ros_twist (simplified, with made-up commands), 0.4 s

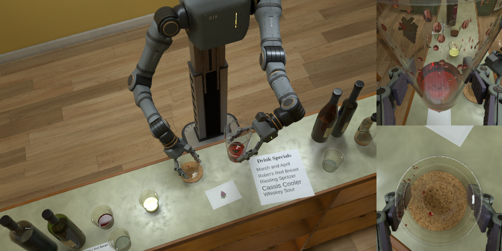R 563 -297 1119, 47 35 -81, 59 -81 0, 76. L 682 -161 1393, 14 -93 -35, -99 -15 0, 70. Camera 1261 -418 2504, -54 10 -83, 30 95 -8

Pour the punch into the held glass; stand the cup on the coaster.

right_twist: {linear: {x: 0.000, y: 0.000, z: 0.000}, angular: {x: 0.00, y: 0.00, z: 0.00}}
right_gripper: {position: 0.075}
left_twist: {linear: {x: -0.001, y: 0.001, z: 0.000}, angular: {x: 0.00, y: 0.00, z: 0.00}}
left_gripper: {position: 0.058}
